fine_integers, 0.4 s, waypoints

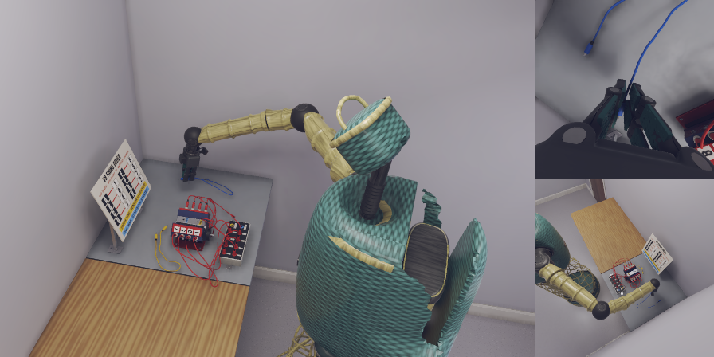R 858 -527 122, 14 2 -99, -68 73 -8, 10. Base. Camera 56 934 1534, 21 -73 -65, -94 -34 8
85829,-52652,12245,-11112,27878,-505,974,0,0,0

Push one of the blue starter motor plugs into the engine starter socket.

83674,-48977,22724,-15327,23374,-1874,13,-2,0,-3
